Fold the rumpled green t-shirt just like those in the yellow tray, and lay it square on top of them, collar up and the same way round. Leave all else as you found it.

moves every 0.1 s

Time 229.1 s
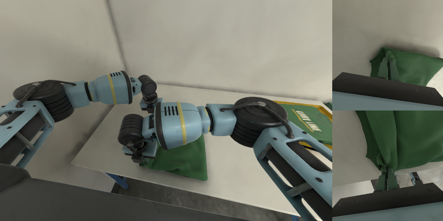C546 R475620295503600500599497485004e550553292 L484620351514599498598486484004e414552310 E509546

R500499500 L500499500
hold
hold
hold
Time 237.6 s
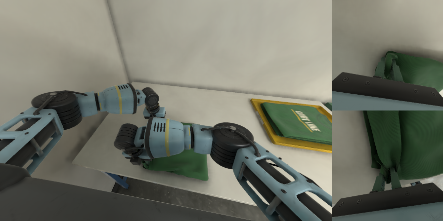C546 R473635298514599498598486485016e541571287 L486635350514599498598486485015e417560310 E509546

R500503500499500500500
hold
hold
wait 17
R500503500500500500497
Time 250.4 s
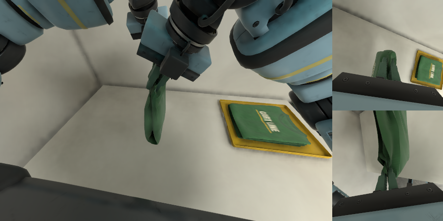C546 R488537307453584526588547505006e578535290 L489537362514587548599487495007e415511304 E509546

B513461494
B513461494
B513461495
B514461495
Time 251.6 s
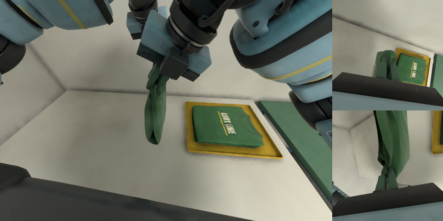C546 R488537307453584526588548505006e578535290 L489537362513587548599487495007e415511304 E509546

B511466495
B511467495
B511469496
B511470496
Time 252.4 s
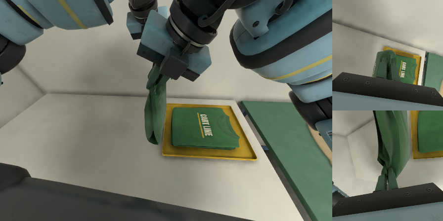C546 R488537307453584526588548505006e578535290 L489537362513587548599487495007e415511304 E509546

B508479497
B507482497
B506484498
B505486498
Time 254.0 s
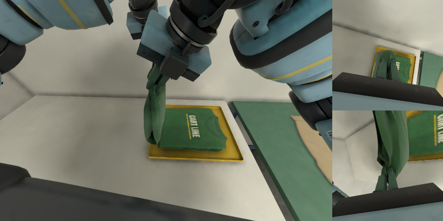C546 R488537307453584526588548505006e578535290 L489537362513587548599487495007e415511304 E509546

hold
hold
hold
hold
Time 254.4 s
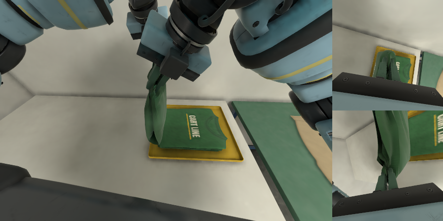C546 R488537307453584526588548505006e578535290 L489537362513587548599487495007e415511304 E509546

R500500500
R500501502 L500501502
R500504511498499501500 L500504511498500501500
R500507521497499501500 L500507521497500502500
R500508525496499501500 L500509525497500503500
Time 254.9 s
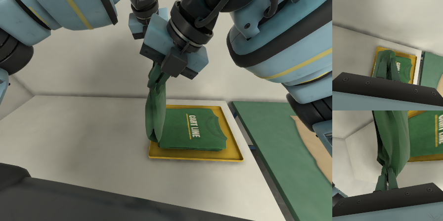C546 R488539312452585524588548505006e578536291 L489539367512588546599489496007e418512306 E509546

R500507523497499501500 L499508522497499503500
R500504512498499501500 L499504512
R500501503 L500501503500500500500
hold
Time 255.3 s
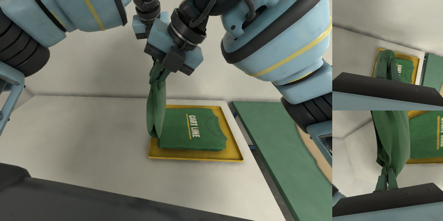C546 R488541318451585520587549504006e577538291 L489541373510590543600491497007e423514307 E509546

hold
hold
hold
hold
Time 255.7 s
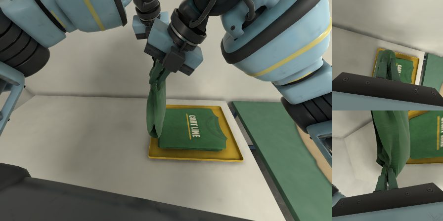C546 R488541318451585520587549504006e577538291 L489541373510590543600491497007e423514307 E509546

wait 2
R499499499 L499499500
R498499499 L498499500 B501498500
R497500499 L497500499 B501497500
R497500499 L497500499 B502496500
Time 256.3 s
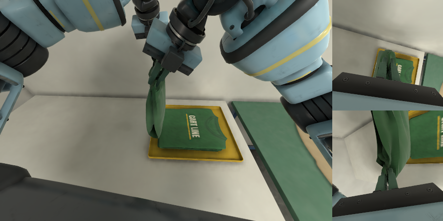C546 R487541317451585520587549504006e576538291 L488541373510590543600491497007e422514307 E509546

R496500499 L496500499 B502496500
R494500499 L495500499 B502495500
R493500498 L494500498 B503494500
R494499497 L493499498 B503494500
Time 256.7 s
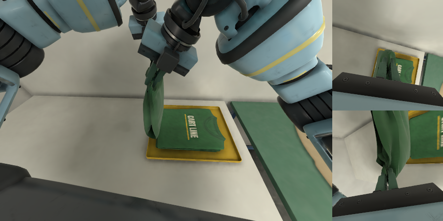C546 R485541317451585520587549504006e575538291 L486541372510590543600491497007e420514306 E509546

R494499498 L493500498 B503493500
R492500498 L492500498 B503492500
R491500497 L492499497 B504492500
R491499497 L491500497 B504492500
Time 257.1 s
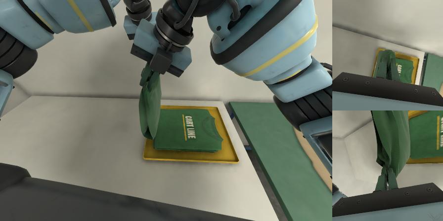C546 R481541316451585520587549504006e572537292 L482541371510590543600491497007e416514306 E509546

R490499498 L491500498 B504491500
R490500498 L490500498e492496497 B504491500
R491500497 L491499497e490497496 B504491500
R491500497 L490500497 B504490500
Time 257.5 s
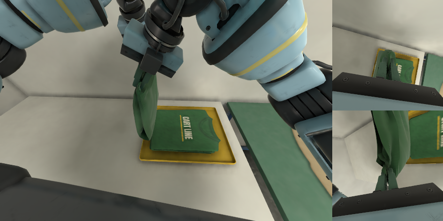C546 R477541315451585520587549504006e568536292 L478541370510590543600491497007e412514304 E509546

R490500497 L489500497 B505490500
R490500497 L490500497 B505491500
R490499497 L491500498 B504491500
R490500497 L490500497 B504491500
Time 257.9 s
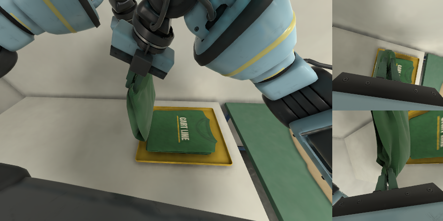C546 R473541313451585520587549504006e565535292 L473541369510590543600491497007e408515303 E509546

R491499496 L491499496 B504491500
R491499497 L491499497 B504491500
R491500498 L492500498 B504491500
R492500498 L492500498 B504492500
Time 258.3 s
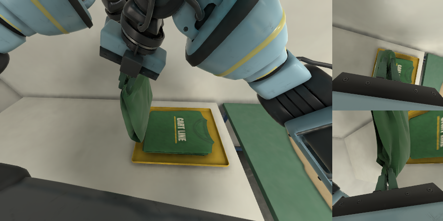C546 R469541312451585520587549504006e561534293 L469541367510590543600491497007e404515302 E509546

R493500498 L492500498 B503493500
R493500498 L493500498 B503494500
R493500498 L493500498 B503494500
R494500498 L494500498 B502495500
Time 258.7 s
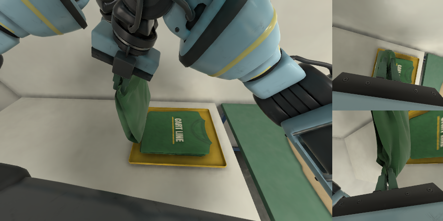C546 R465541311451585520587549504006e559534293 L466541367510590543600491497007e401516301 E509546

R496500499 L496500499 B502495500
R496499498 L496499498 B502496500
R497499499 L497499499 B501497500
R498500500 L498500500 B501498500
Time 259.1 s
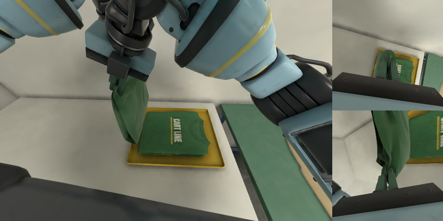C546 R464541311451585520587549504006e557533292 L464541366510590543600491497007e399516301 E509546

L498500500
L499500500
hold
hold
hold
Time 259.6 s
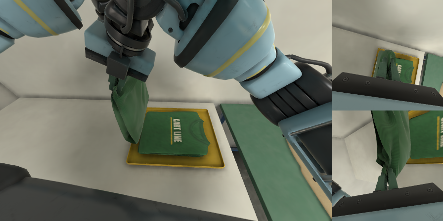C546 R463541311451585520587549504006e557533293 L464541366510590543600491497007e399516301 E509546

hold
R500500500
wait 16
R501502500499500500500 L501502500498500501500
R501505501497499499500 L501505500495500501500
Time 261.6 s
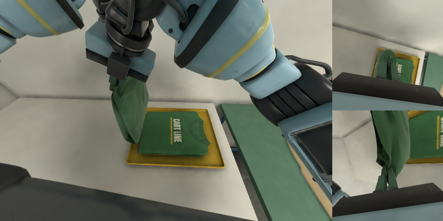C546 R464542311451585519587549504006e557533293 L464541366509591541600491497007e400516301 E509546

R502507501496499499500 L502508501493500502500
R502509501496499498500 L502509502492500502500
R502510501495499498500 L503510501490500502500
R502510501494499498500 L503510501489500503500
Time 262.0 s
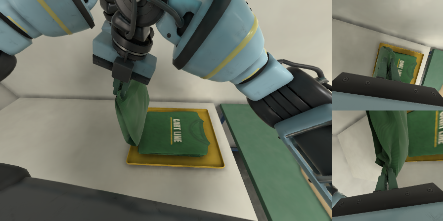C546 R465546311454588512589546502006e557535293 L465546367506596528600494498007e405517303 E509546

R503510501495499498500 L503510501490500503500
R503510501495499498500 L502510501490500503500
R502509501495499498500 L502510501490500503500
R502509501495499498500 L502509501491500502500
